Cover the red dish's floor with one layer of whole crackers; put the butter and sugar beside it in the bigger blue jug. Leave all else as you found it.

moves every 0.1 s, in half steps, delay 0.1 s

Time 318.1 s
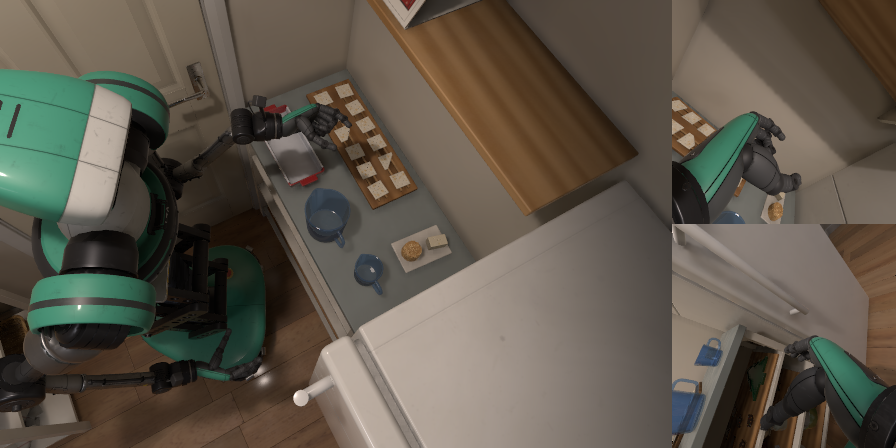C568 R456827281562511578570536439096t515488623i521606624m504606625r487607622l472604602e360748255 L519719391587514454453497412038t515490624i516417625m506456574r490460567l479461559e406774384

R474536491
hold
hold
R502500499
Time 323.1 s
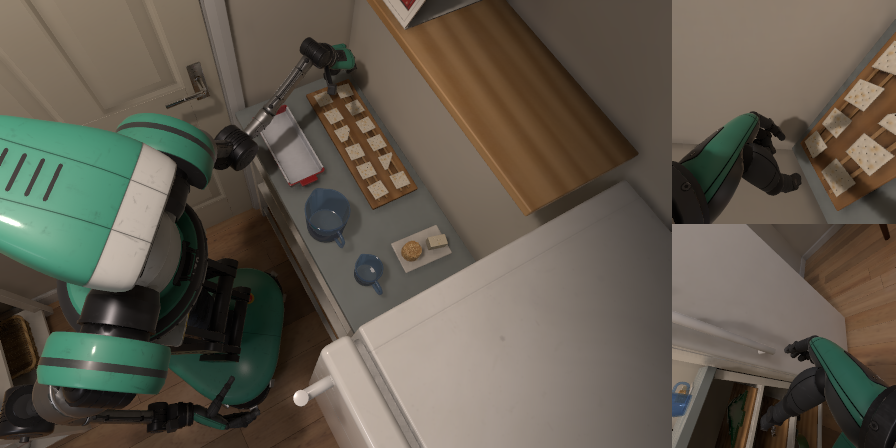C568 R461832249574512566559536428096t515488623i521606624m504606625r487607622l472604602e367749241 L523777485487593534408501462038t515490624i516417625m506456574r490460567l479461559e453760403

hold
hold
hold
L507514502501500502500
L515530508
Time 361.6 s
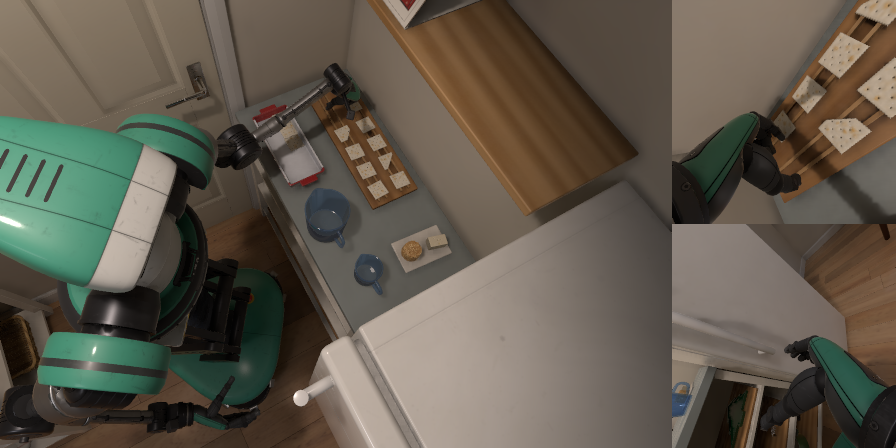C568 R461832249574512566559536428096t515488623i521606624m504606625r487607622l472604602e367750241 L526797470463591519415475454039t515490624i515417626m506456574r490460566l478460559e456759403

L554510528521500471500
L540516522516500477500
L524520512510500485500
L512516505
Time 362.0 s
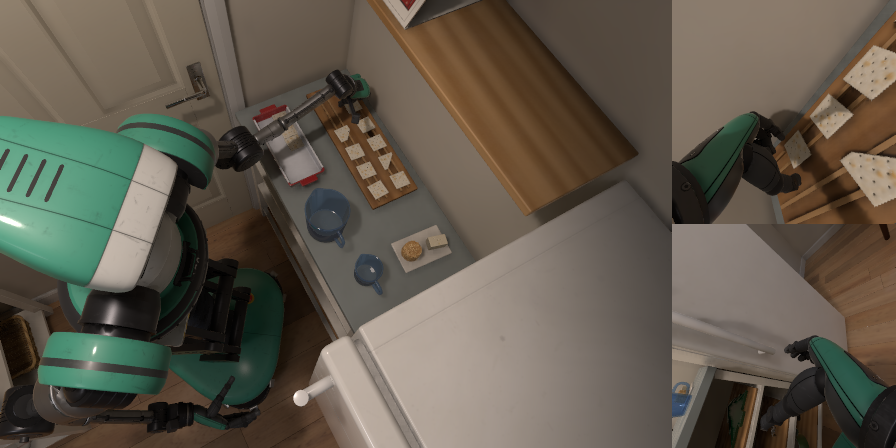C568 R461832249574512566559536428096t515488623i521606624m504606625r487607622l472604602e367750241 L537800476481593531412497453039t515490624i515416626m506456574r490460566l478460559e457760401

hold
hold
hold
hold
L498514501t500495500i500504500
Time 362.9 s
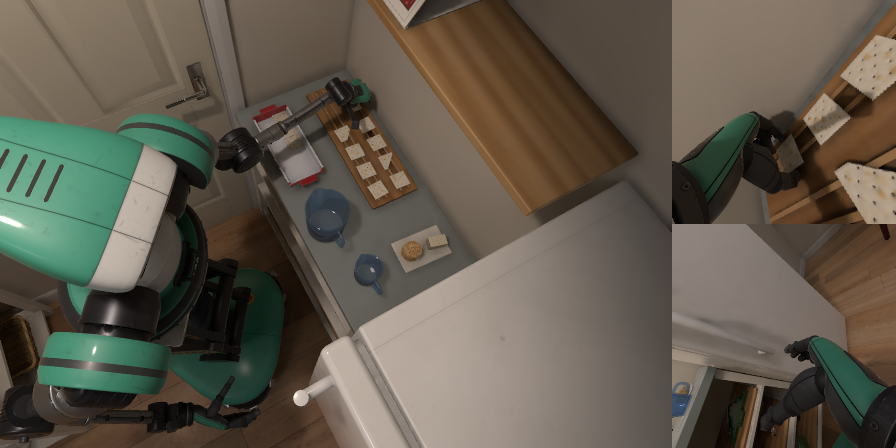C568 R461832249574512566559536428096t515488623i521606624m504606625r487607622l472604602e367750241 L538805476482593532412500453032t515485624i515421626m506456574r490460566l478460559e457760401

L498502499500502500500t500496500i500505500
Lt500499500i501504500
L500502500500500500500t500498500m500500498r500500499l501500499
L500498500i501505499m500500497r500500498l501500498
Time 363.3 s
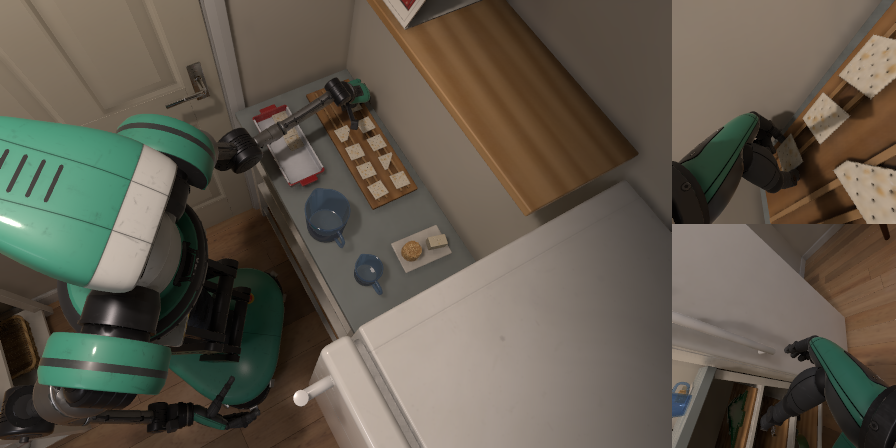C568 R461832249574512566559536428096t515488623i521606624m504606625r487607622l472604602e367750241 L538805476483593533411500454031t515484625i514422626m506456574r490460566l478460559e456760401

L500492500t501497499m500500497
L499472498500502500500r500499498
L496454495500506500500
L481456477500520500500
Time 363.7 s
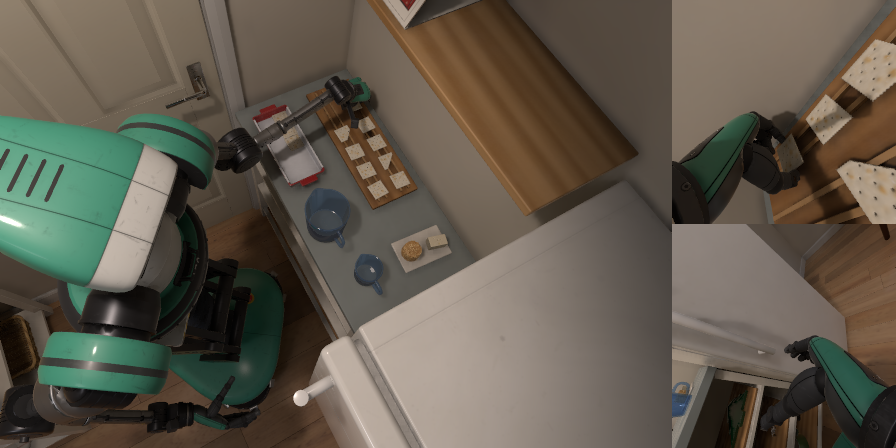C568 R461832249574512566559536428096t515488623i521606624m504606625r487607622l472604602e367750241 L538802476483593533411500454030t515485624i515423625m506456571r490459563l479460557e456760401

L466470456500536500500
L456484442500548500500e421528488
L451492439500552500500e418522491
L450498437498554501500e417516493
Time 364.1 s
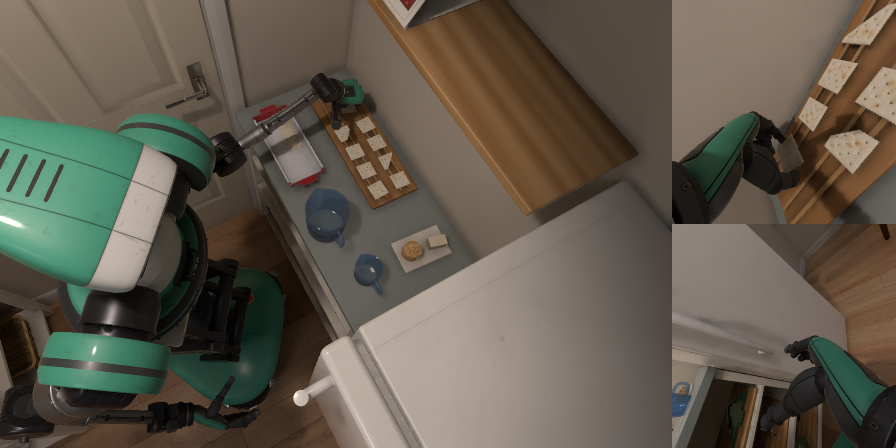C568 R461832249574512566559536428096t515488623i521606624m504606625r487607622l472604602e367749241 L530796466494593537402500482030t516485624i515423625m506456571r490459563l479460557e441765399

L450500437498554501500
L452500437498554501500
L452498437498554501500
L451498439498554501500
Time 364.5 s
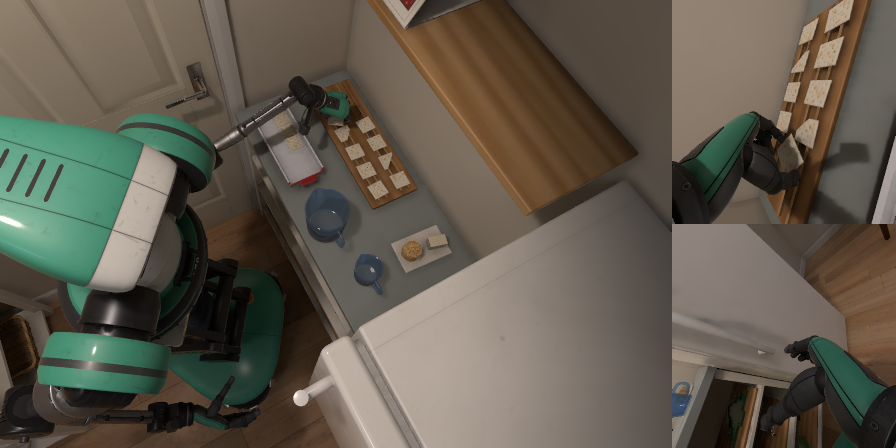C568 R461832249574512566559536428096t515488623i521606624m504606625r487607622l472604602e367750241 L522796455505593537401500514030t516485624i515423625m506456571r490459563l479460557e429767399

L451498439498554501500
L453500439498554501500
L453500439498554499500
L453500439498554499500
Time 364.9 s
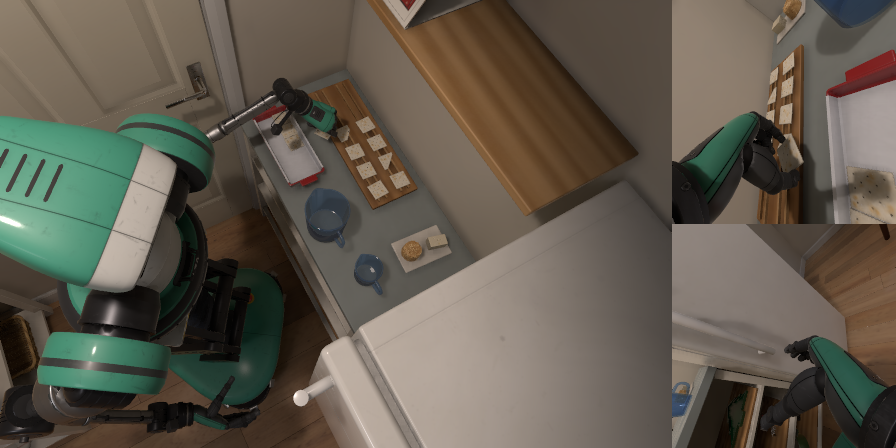C568 R461832249574512566559536428096t515488623i521606624m504606625r487607622l472604602e367750241 L513796442518593533413500549030t516485624i515423625m506456571r490459563l479460557e416765399

L451498439498554501500
L453498439498556501500e465488502
L454502443498554501500e471488500
L463522452498544501500
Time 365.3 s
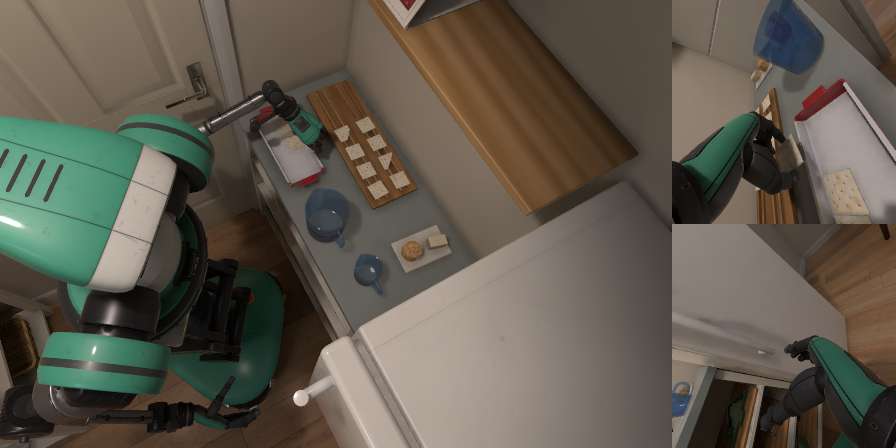C568 R461832249574512566559536428096t515488623i521606624m504606625r487607622l472604602e367750241 L504795429529593524437500578030t516485624i515423625m506456571r490459563l479460557e406762399

L473542466498530501500
L486556481499516502500
L496550493
L499532498
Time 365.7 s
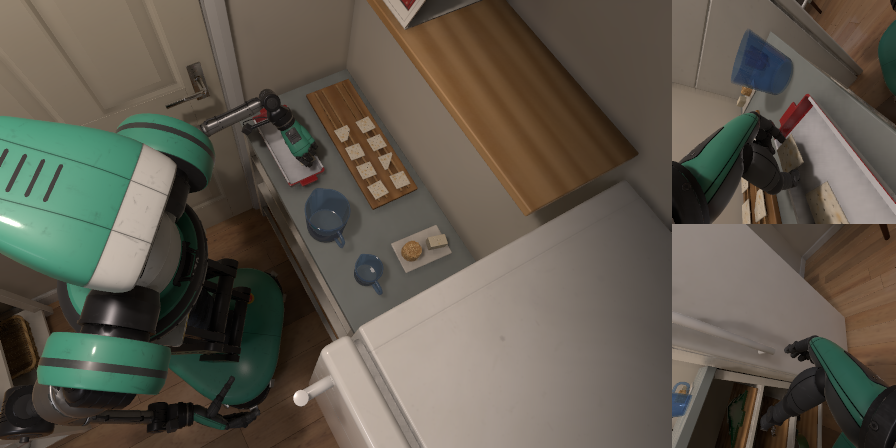C568 R461832249574512566559536428096t515488623i521606624m504606625r487607622l472604602e367750241 L499804423533593518452500588030t516485624i515423625m506456571r490459563l479460557e403761398

L500512500
hold
hold
hold
L502504499t499498500i500501500
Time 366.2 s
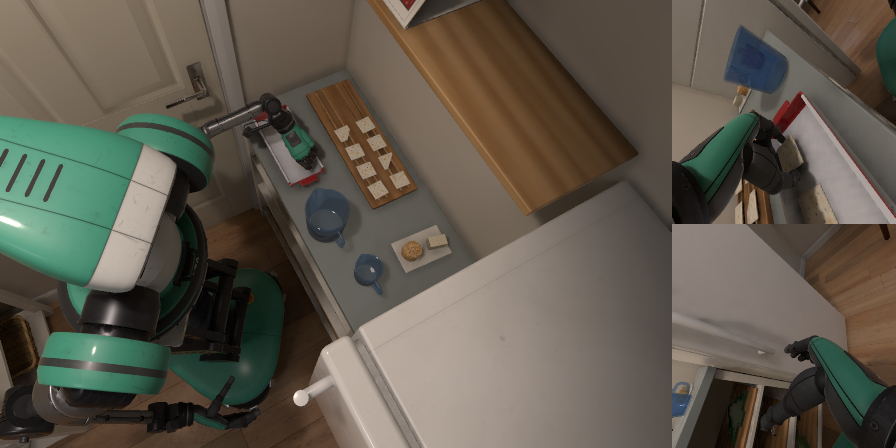C568 R461832249574512566559536428096t515488623i521606624m504606625r487607622l472604602e367750241 L499806423532593518452500588030t516485624i515423625m506456571r490459563l479460557e403762397

L502506501t499500500i500501500
L502506499t500501500i500499500
L502500499498500499500t501502500i500498500
L501494498485500490500t501502500i500497500
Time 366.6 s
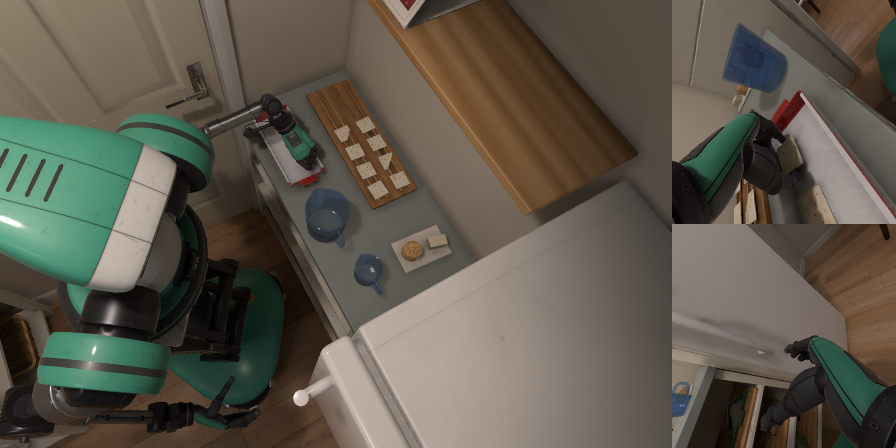C568 R461832249574512566559536428096t515488623i521606624m504606625r487607622l472604602e367750241 L500807423533593517452500588032t515486624i515422625m506456571r490459563l479460557e404762397

L501488498470500482500t500503500i500497500
L503486495456500478500t500503500i500496500m500500501r500500501l500500501
L506486492453500474500m500500502r500500502l500500502
L510490485467500480500t500501500m500500503
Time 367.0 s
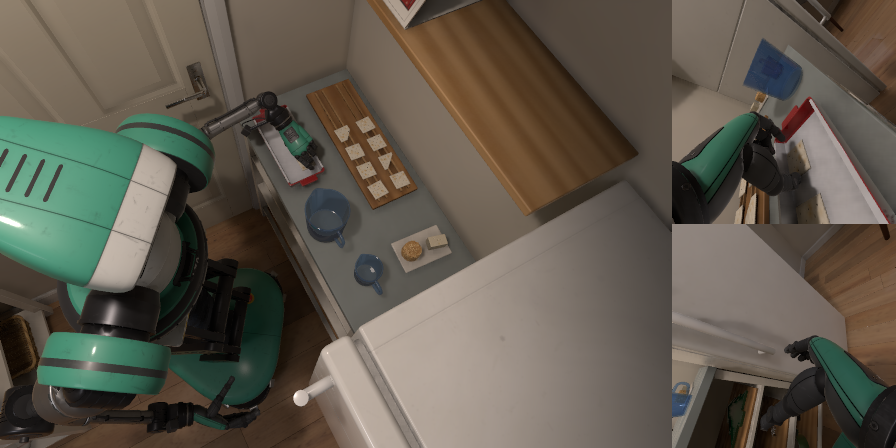C568 R461832249574512566559536428096t515488623i521606624m504606625r487607622l472604602e367750241 L501805422543590497454525585037t515489624i515418625m506456572r490459564l479460558e405763396

L514496477485500492500r500500502
L517498472496500499500r500501501
L514498475
L509500481
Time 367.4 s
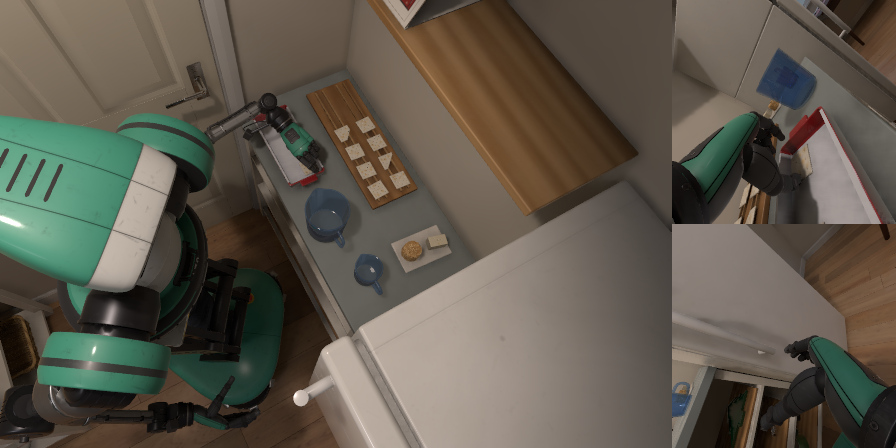C568 R461832249574512566559536428096t515488623i521606624m504606625r487607622l472604602e367750241 L504804416549586487456537582038t515490624i515417625m506456574r490460566l479460559e408766393

L506500486
L503494495
L501484502
L504470507
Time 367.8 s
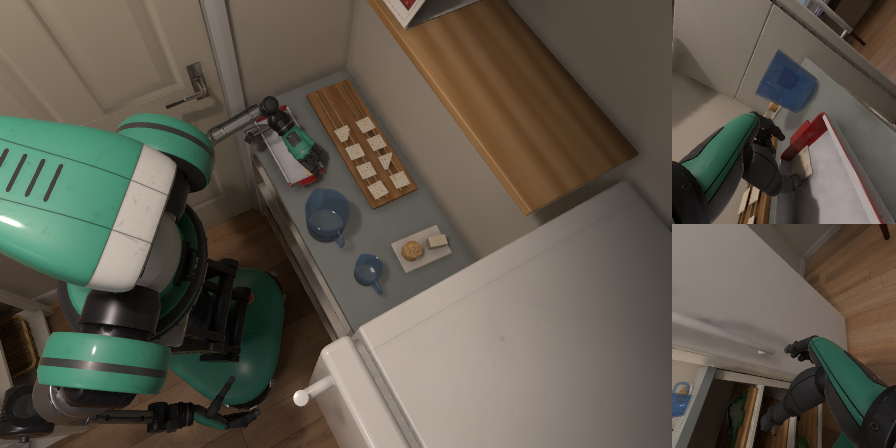C568 R461832249574512566559536428096t515488623i521606624m504606625r487607622l472604602e367750241 L505803415549586487456537582039t515490624i515417625m506456574r490460566l479460559e408766392

L512462513502500501500
L537466535507500504500
L561478559513500509500
L581490576517498509500
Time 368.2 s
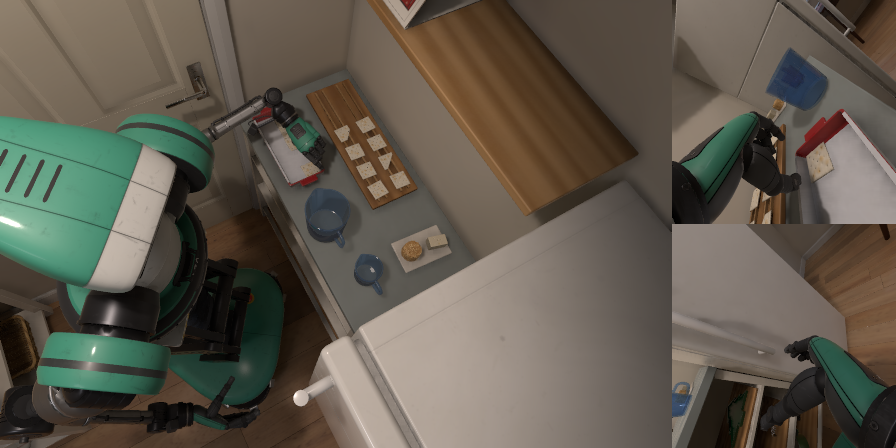C568 R461832249574511566559536428096t515488623i521606624m504606625r487607622l472604602e367750241 L509797419547588490455534583038t515490624i515417625m506456574r490460566l479460559e410765396

L587496583519498509500
L587498583519498509500
L587498583520498511500
L586498581520496511500
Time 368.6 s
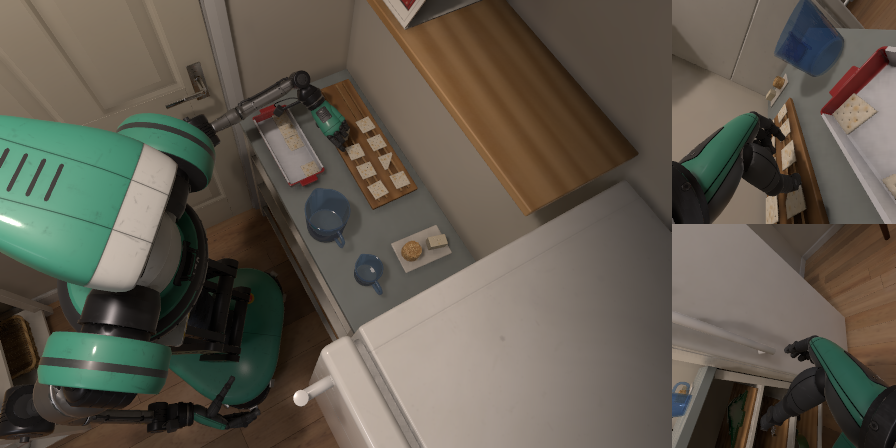C568 R461832249574512566559536428096t515488623i521606624m504606625r487607622l472604602e367750241 L526796436541591501452520586038t515490624i515417625m506456574r490460566l479460559e427760410

L586498581522496510500
L586502579519498509500
L578508573519498509500
L553520551514498506500
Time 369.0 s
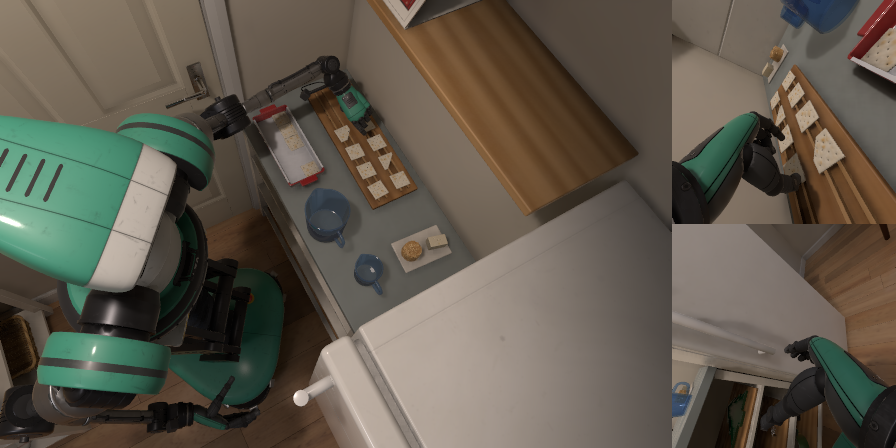C568 R461832249574512566559536428096t515488623i521606624m504606625r487607622l472604602e367750241 L542797453534593513450506586038t515490624i515417625m506456574r490460566l479460559e448748419

L526530526
L509526508
hold
L502502499
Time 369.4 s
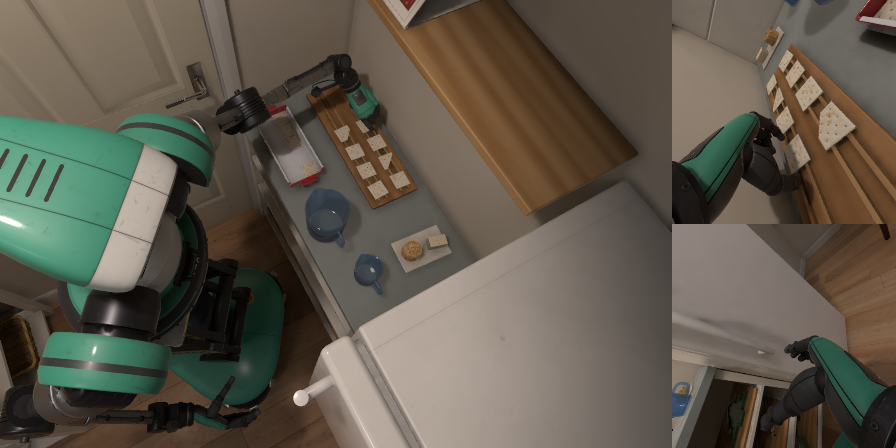C568 R461832249574512566559536428096t515488623i521606624m504606625r487607622l472604602e367750241 L548801459532593518449501586038t515490624i515417625m506456574r490460566l479460559e462740419

hold
hold
hold
L498516499500502500500t499497500i500503500
L497530497t499494500i500505500
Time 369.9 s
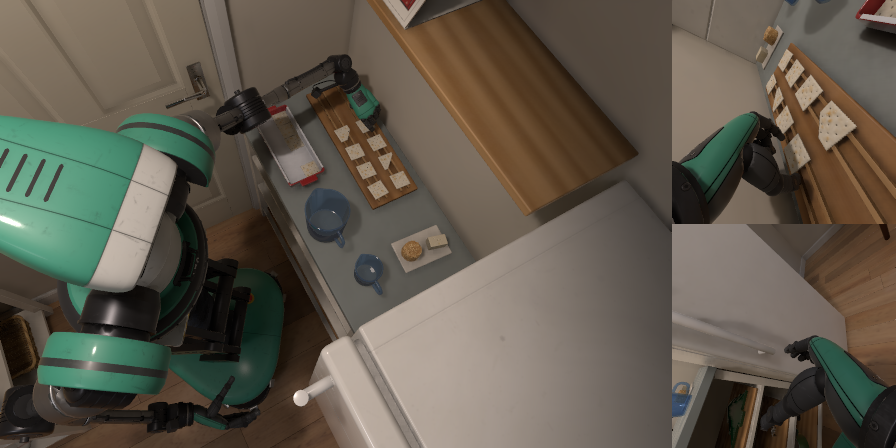C568 R461832249574512566559536428096t515488623i521606624m504606625r487607622l472604602e367750241 L548801459532593519449500586038t515490624i515417625m506456574r490460566l479460559e462740419

L497526497500502500500t500495500i500505500
Lt500496500i500505500
Lt500496500i500505500
Lt500499500i500502500
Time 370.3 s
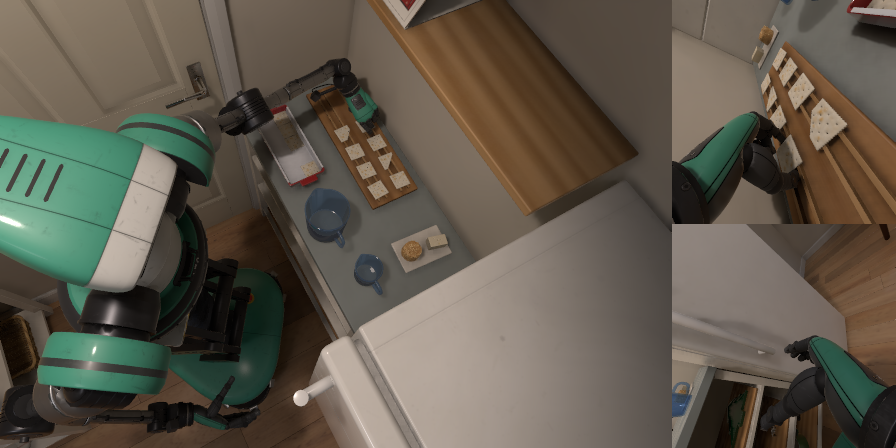C568 R461832249574512566559536428096t515488623i521606624m504606625r487607622l472604602e367750241 L547805458532593518450500587031t515485624i515422625m506456574r490460566l479460559e464740418

Lt501498500m500500498r500500499l500500499
Lr500499498l500500498
L500496500t501497500i501503500m500500497
L500490500r499499498
L498474499
L493460496
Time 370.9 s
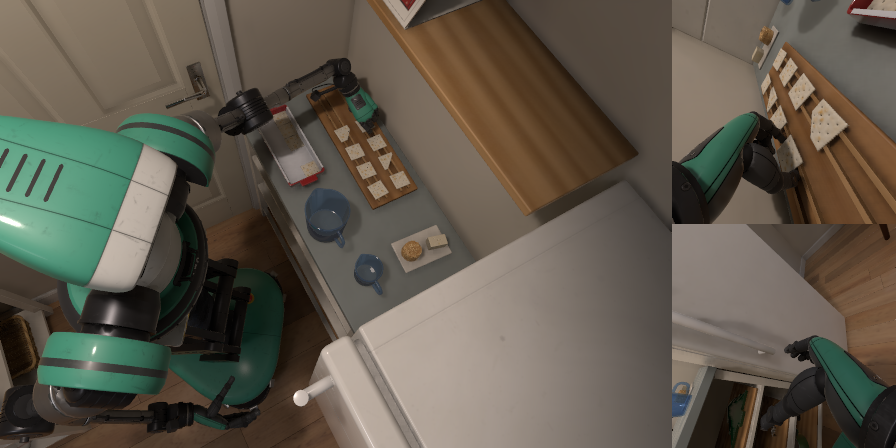C568 R461832249574512566559536428096t515488623i521606624m504606625r487607622l472604602e367750241 L547804458532593518450500587031t515485624i515423626m506456571r490459563l479460557e462741419

L468460482
L440470466500502500500
L414482450
L399488440500502500500
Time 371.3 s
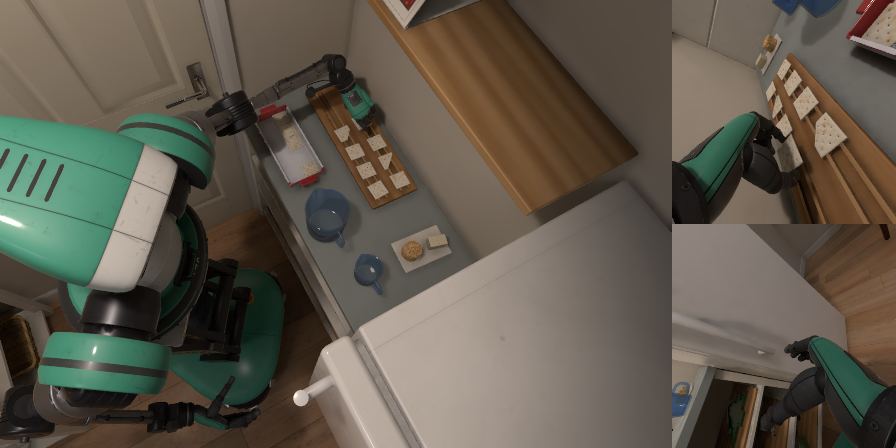C568 R461832249574512566559536428096t515488623i521606624m504606625r487607622l472604602e367750241 L540797454532593519451500587031t515485624i515423626m506456571r490459563l479460557e444749420

L387494435501502502500
L382496432e374538460
L382498432501502502500
L382500432
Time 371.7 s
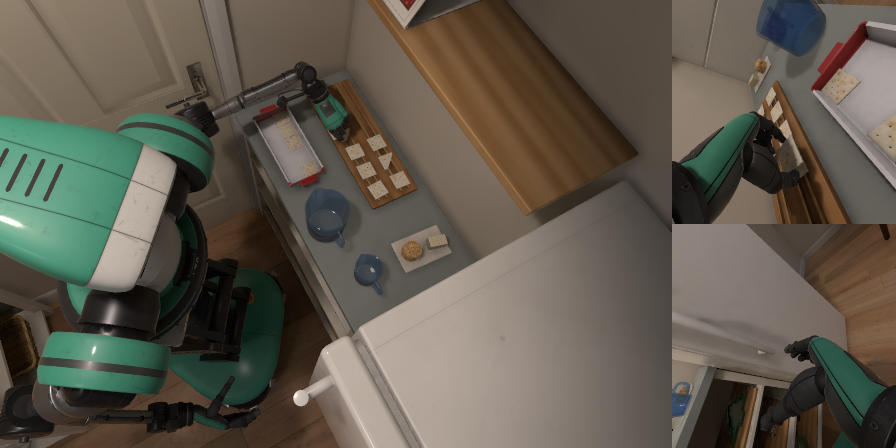C568 R461832249574512566559536428096t515488623i521606624m504606625r487607622l472604602e367750241 L518796440533593519452499588030t515485624i515423626m506456571r490459563l479460557e418756413

L395510439499502502500
L418528453499502502500
L447544470
L477550486
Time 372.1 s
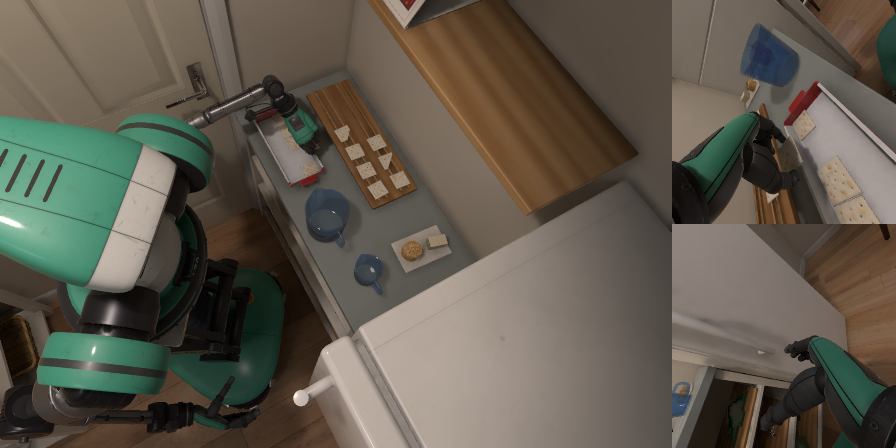C568 R461832249574512566559536428096t515488623i521606624m504606625r487607622l472604602e367750241 L500798430532593520452498588030t515485624i515423626m506456571r490459563l479460557e404758404

L494540495
L500522500
L500506500
hold
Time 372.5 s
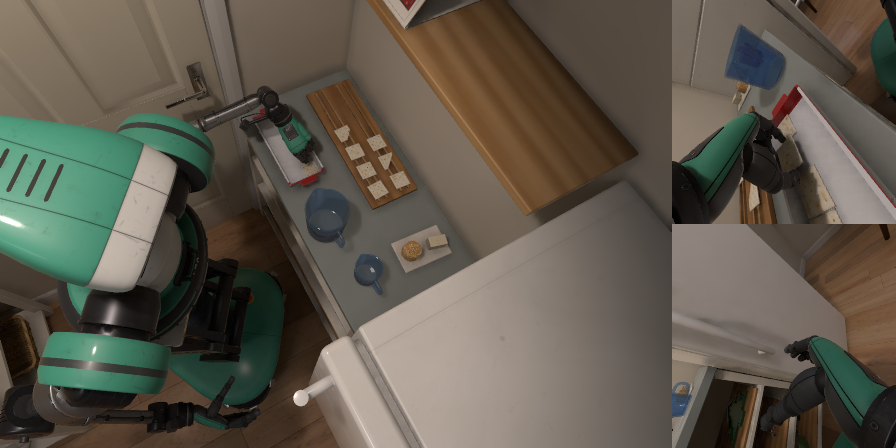C568 R461832249574512566559536428096t515488623i521606624m504606625r487607622l472604602e367750241 L497805428532593519453498588031t515485624i515423626m506456571r490459563l479460557e402759401

hold
hold
hold
L501504498t500498500i500502500
L501506496t501500500i500501500
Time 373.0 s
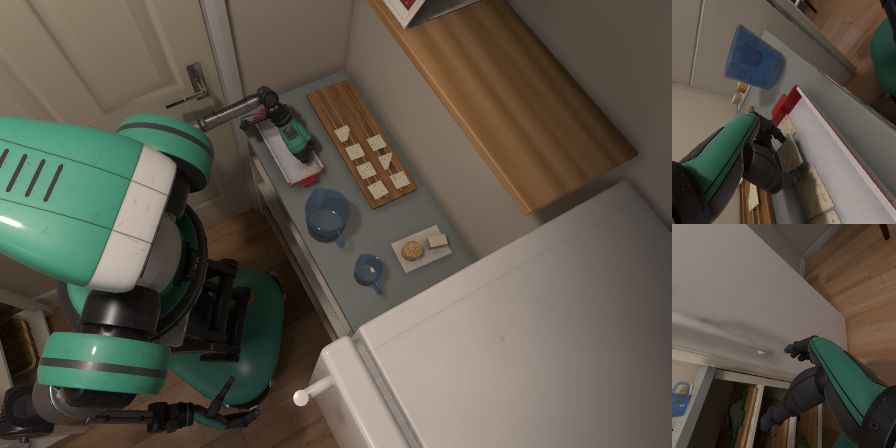C568 R461832249574512566559536428096t515488623i521606624m504606625r487607622l472604602e367750241 L497806428532593519453498588031t515485624i515423626m506456571r490459563l479460557e402759401

Lt500501500i500499500
Lt500502500i500498500
Lt500503500i500497500
L500498500t500503500i500497500
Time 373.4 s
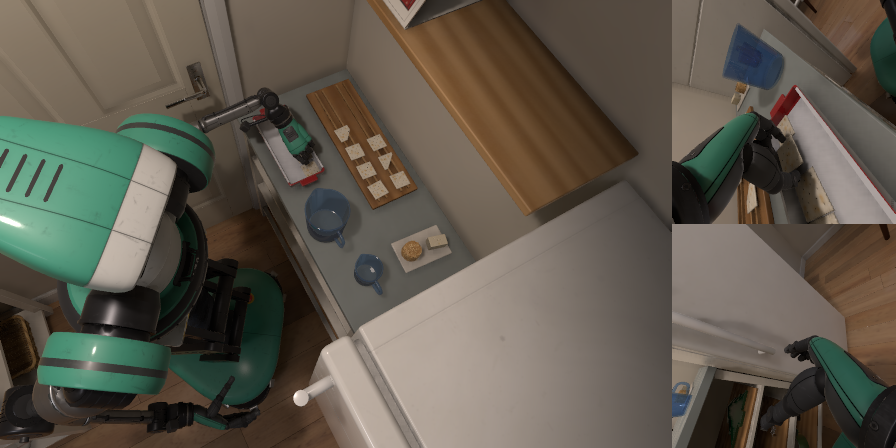C568 R461832249574512566559536428096t515488623i521606624m504606625r487607622l472604602e367750241 L497806428532593519453498588032t515486624i515422626m506456571r490459563l479460557e402759401

L500482500t500503500i500496500m500500501r500500501l500500501
L504464501m500500502r500500502
L530450504497500505500m500500503l500500502
L560448505495500510500
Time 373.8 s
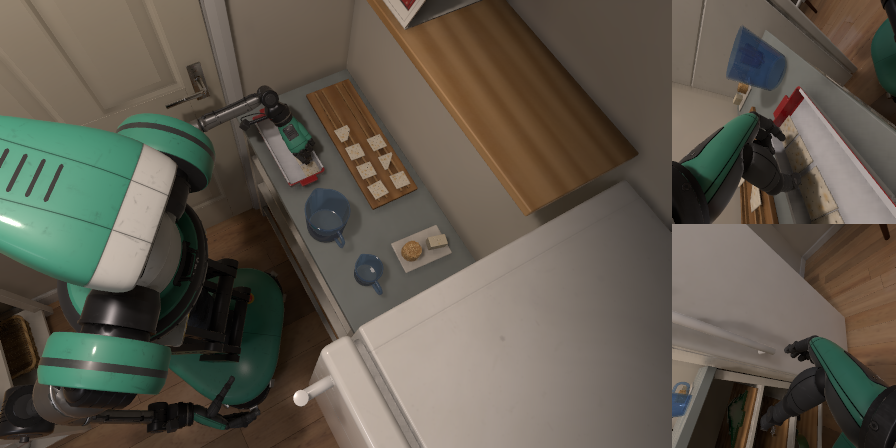C568 R461832249574512566559536428096t515488623i521606624m504606625r487607622l472604602e367750241 L497803428532593519453498588038t515489624i515417626m506456572r490459564l478460558e401759401

L593464510491502513500r500501501
L610486512488504516500l501501501
L619498513487504519500
L617498514489502520500
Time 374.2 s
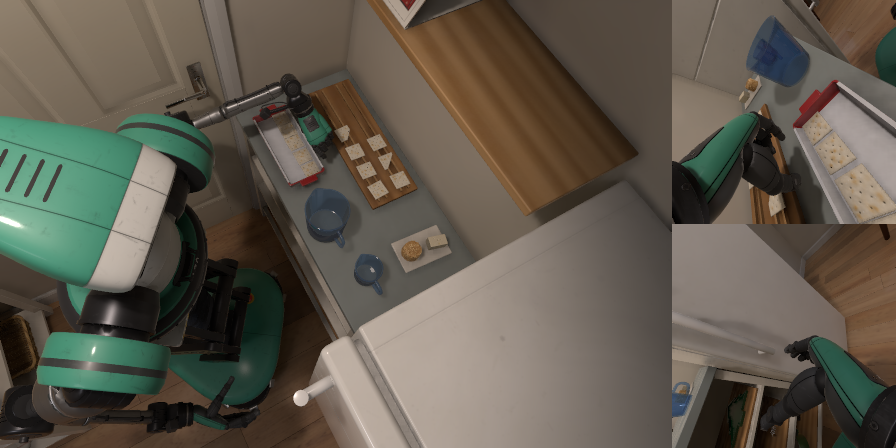C568 R461832249574512566559536428096t515488623i521606624m504606625r487607622l472604602e367750241 L513796429524596513454499589038t515490624i515417626m506456574r490460566l478461559e418756413

L612500513491502517500
L601506510492502515500
L569520507495502510500
L536530502
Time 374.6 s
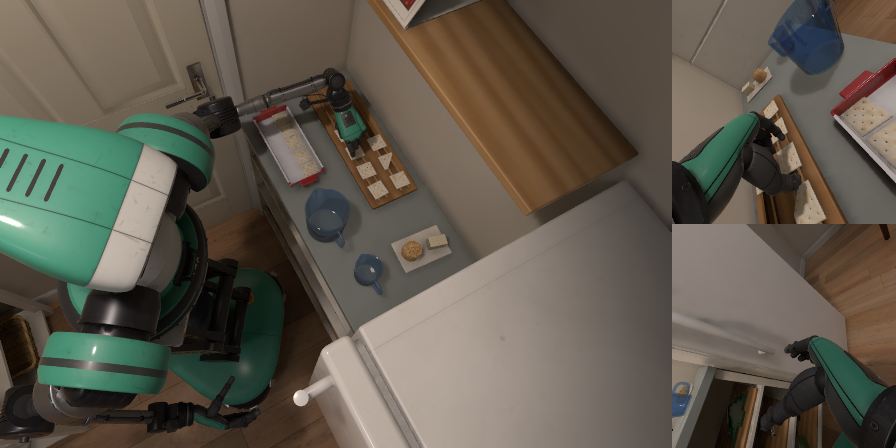C568 R461832249574512566559536428096t515488623i521606624m504606625r487607622l472604602e367750241 L534797432511599506456500590038t515490624i515417626m506456574r490460566l479461560e446749419

L510526499500500500500
hold
L500500500
hold
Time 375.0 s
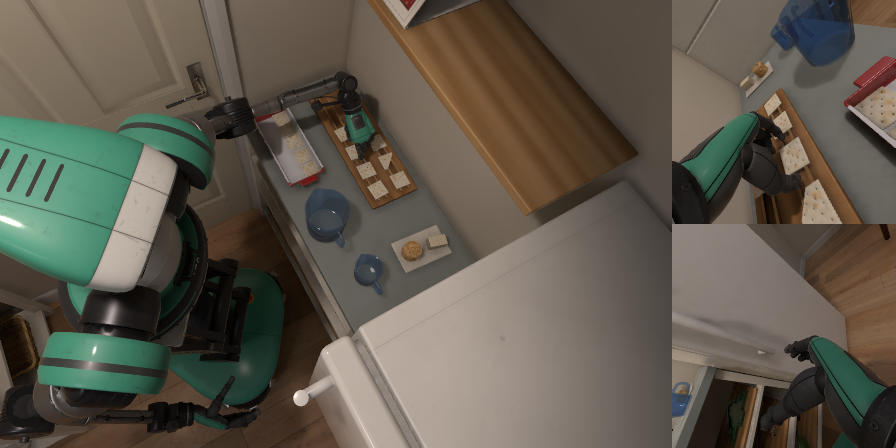C568 R461832249574512566559536428096t515488623i521606624m504606625r487607622l472604602e367750241 L538801432509600505456500590038t515490624i515417626m506456574r490460566l479461560e453748418

hold
hold
L500516500500498500500t500497500i500502500
L502530499500496500500t500495500i500505500
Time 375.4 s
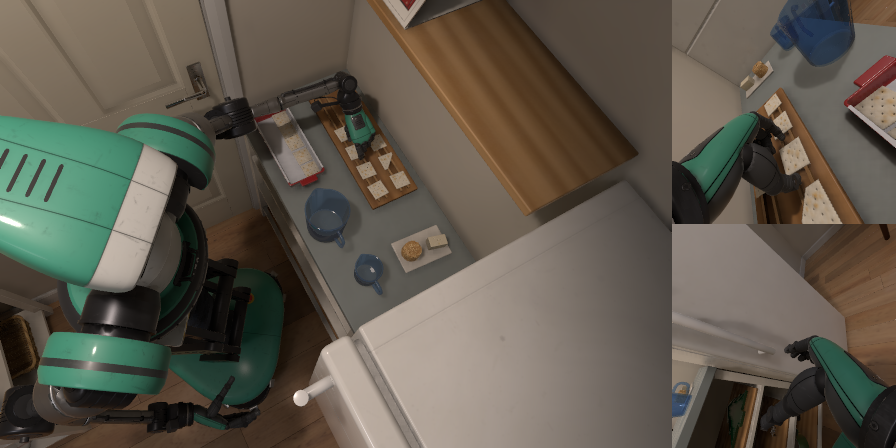C568 R461832249574512566559536428096t515488623i521606624m504606625r487607622l472604602e367750241 L539801432509599505456500590038t515490624i515417626m506456574r490460566l479461560e453748418

L501528498
Lt500496500i500505500
Lt500496500i500505500
Li500505500
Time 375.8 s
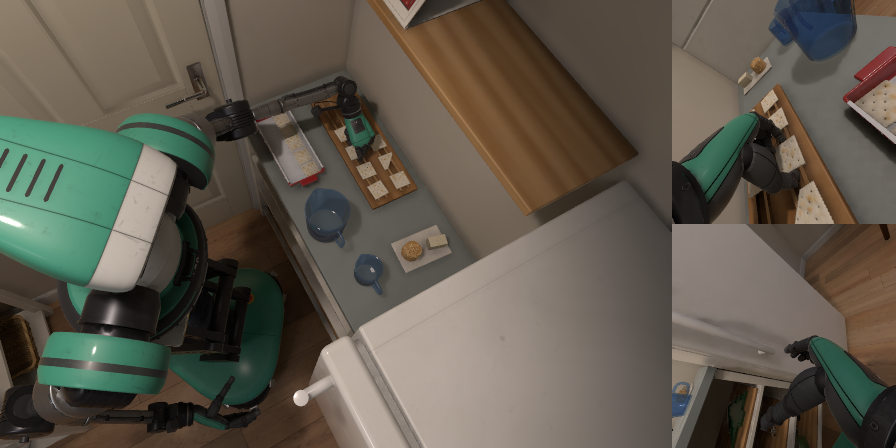C568 R461832249574512566559536428096t515488623i521606624m504606625r487607622l472604602e367750241 L539805432509599505454500589031t515485624i515422626m506456574r490460566l479461560e453749417

Lt500498500i500503500l500500499
Lm500500498r500499498l500499498
L499498502
L499492502t500497499i500505499m500500497r500499498l500499498
L498476501
L492460500
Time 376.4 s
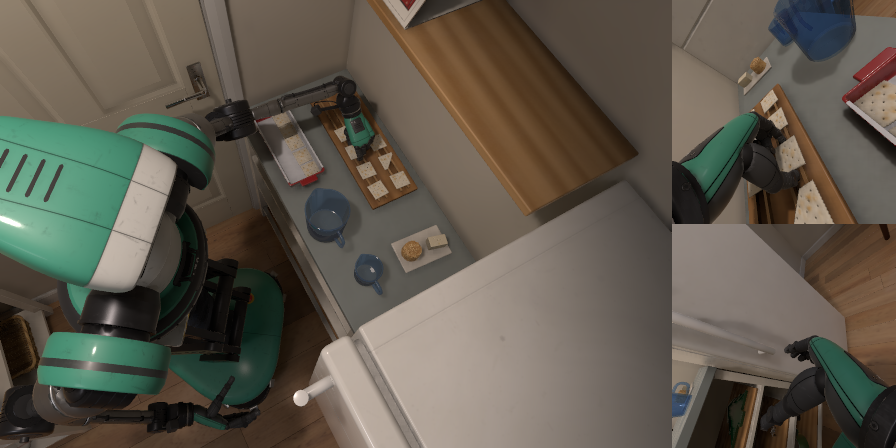C568 R461832249574512566559536428096t515488623i521606624m504606625r487607622l472604602e367750241 L539805432509600505454500589031t515485624i515423626m506456572r490459564l478460558e453749417

L460456506500498500500
L424464512502498501500
L394480516503498503500e397514511
L380490517503498503500e391516499
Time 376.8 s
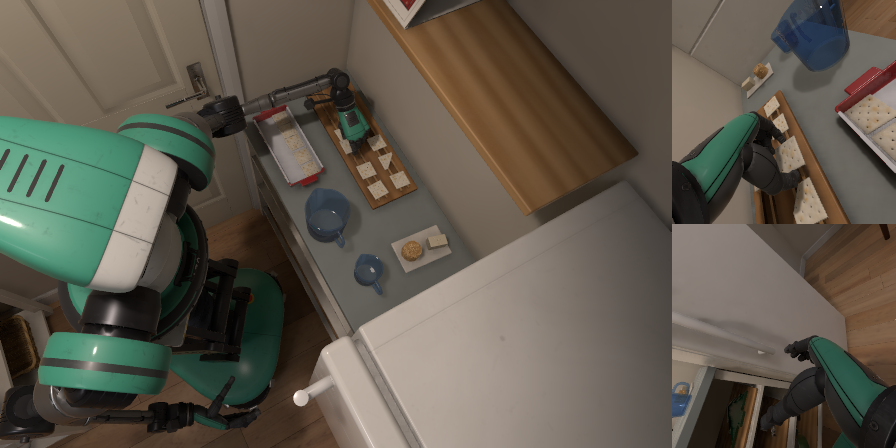C568 R461832249574512566559536428096t515488623i521606624m504606625r487607622l472604602e367750241 L532798433509599506453499588031t515486624i515424625m506456571r490459563l478460557e444749420

L374498518503496503500
L374496518505496503500
L376498518506498505500
L376498518504498505500
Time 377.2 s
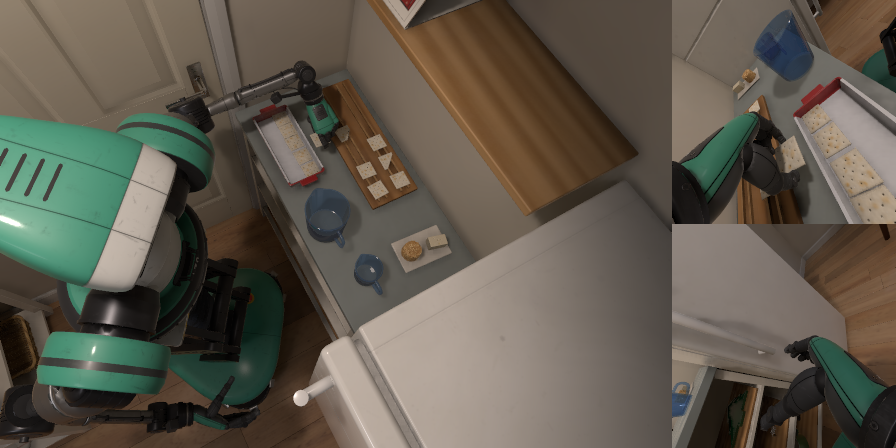C568 R461832249574512566559536428096t515488623i521606624m504606625r487607622l472604602e367750241 L504796437507599510451495587031t515485624i515424625m506456571r490459563l478460557e417752417

L374498518504498505500
L378502517504496505500
L406520513
L438542508
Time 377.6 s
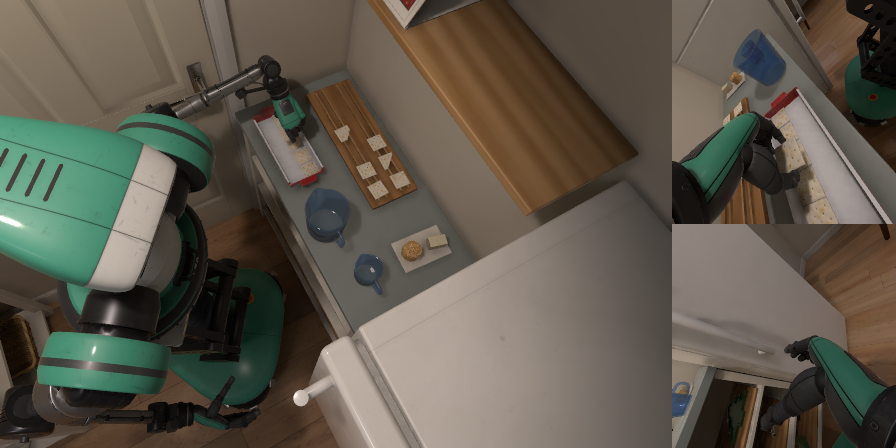C568 R461832249574512566559536428096t515488623i521606624m504606625r487607622l472604602e367750241 L483796440505599512450492586031t515486624i515424625m506456571r490459563l478460557e403751412

L470552505501500502500
L490548501
L500528500
L500512500
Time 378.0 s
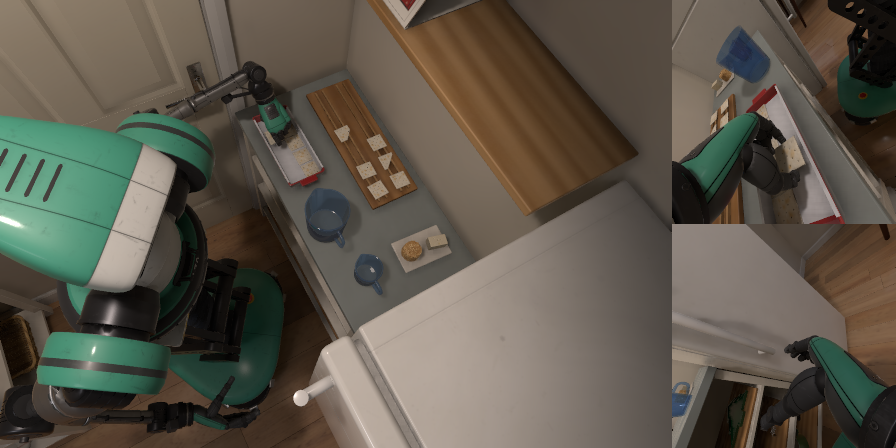C568 R461832249574512566559536428096t515488623i521606624m504606625r487607622l472604602e367750241 L475805441504599513450491586031t515486624i515424625m506456571r490459563l478460557e399752408

hold
hold
hold
L498504501t500498500i501501500
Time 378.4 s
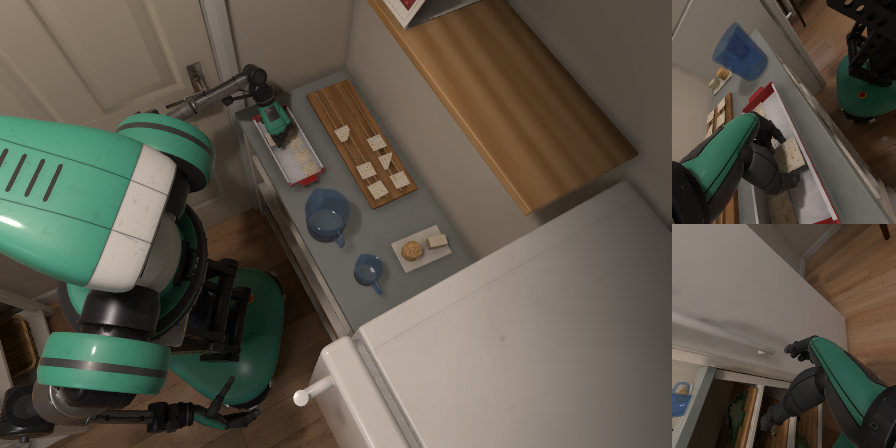C568 R461832249574512566559536428096t515488623i521606624m504606625r487607622l472604602e367750241 L475806442504599513450491586031t515486624i515424625m506456571r490459563l478460557e399752408

L498508501500502500500t501500500i500501500
Lt500501500i500499500
L500500500502500501500t500502500i500498500
L499496504510500505500t500502500i500497500
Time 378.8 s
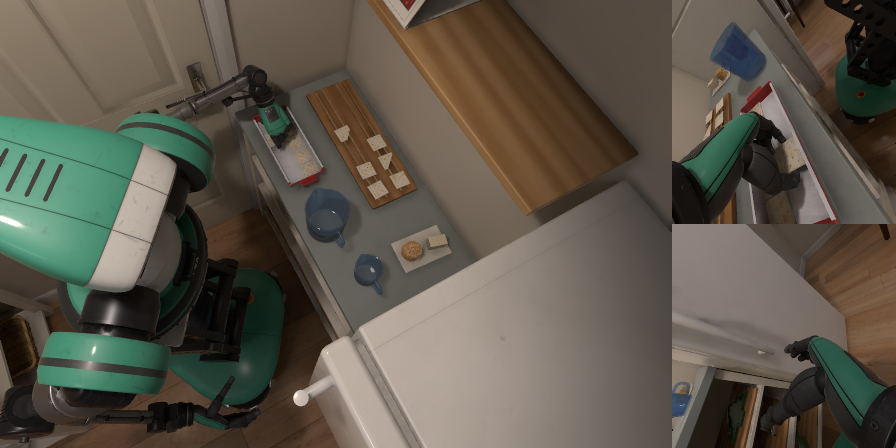C568 R461832249574512566559536428096t515488623i521606624m504606625r487607622l472604602e367750241 L474807442504599513450490586033t515487624i515422625m506456571r490459563l478460557e399752408

L498494507520500511500t500503500i500497500
L495490512530500518500i500495500m500500501r500500501l500500501
L492488517537500520500m500500503r500500502
L489488526530500518500l500500501
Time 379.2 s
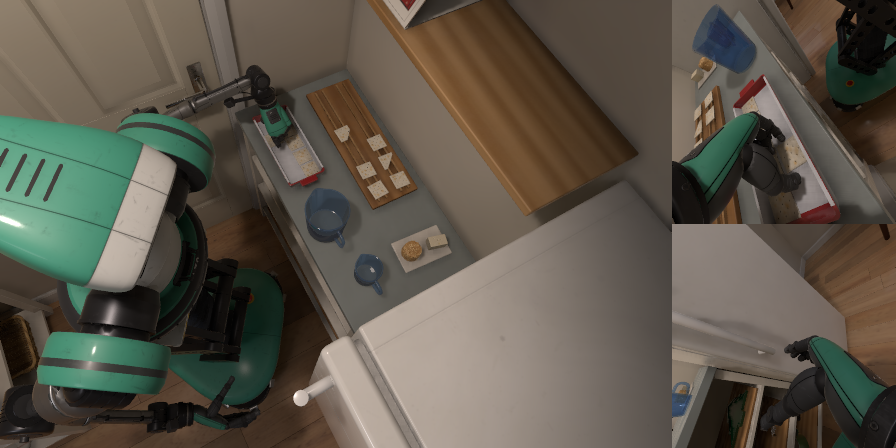C568 R461832249574512566559536428096t515488623i521606624m504606625r487607622l472604602e367750241 L473805444495596528452473583037t515489624i515418625m506456571r490459564l478460558e397751409

L482494532520500513500m500500502l501500501
L480498537m500500501r500501501
L478500540l501501501
L482498537
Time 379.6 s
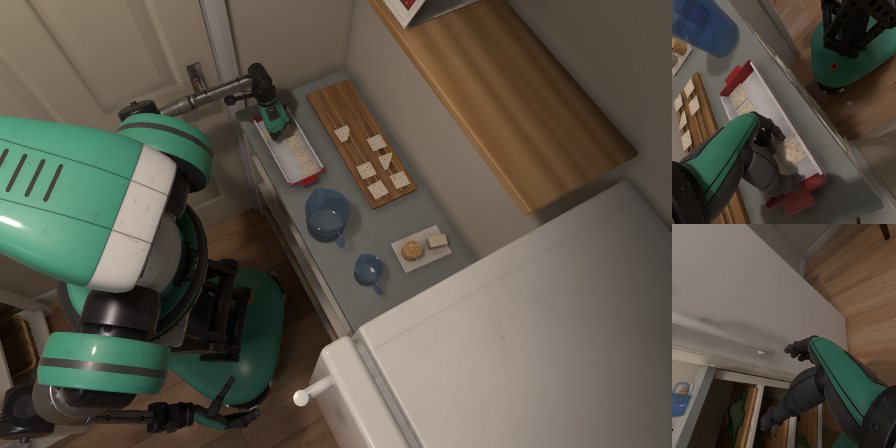C568 R461832249574512566559536428096t515488623i521606624m504606625r487607622l472604602e367750241 L469804452488591540454460579039t516490624i515417625m506456574r490460566l479460559e396747412

L482498532
L486500523
L490498515
L497492505
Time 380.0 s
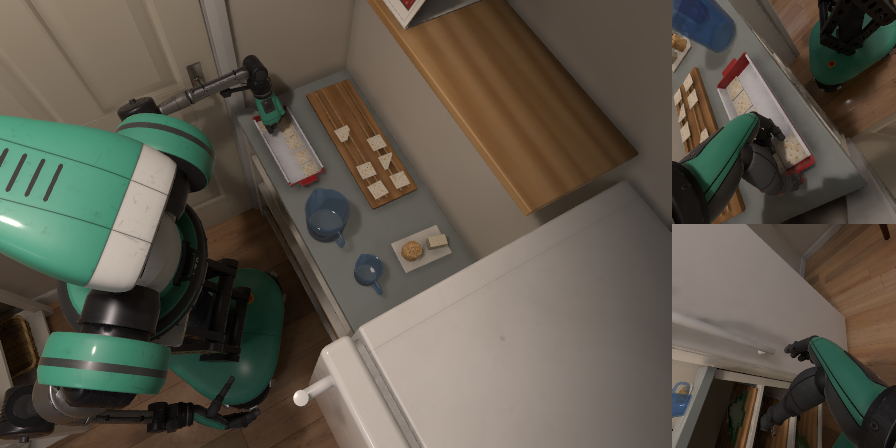C568 R461832249574512566559536428096t515488623i521606624m504606625r487607622l472604602e367750241 L466804457488591540454460579039t516490624i515417625m506456574r490460566l479461559e396746412

L502484499
L509472495
L518462491499500498500
L551466475496502493500
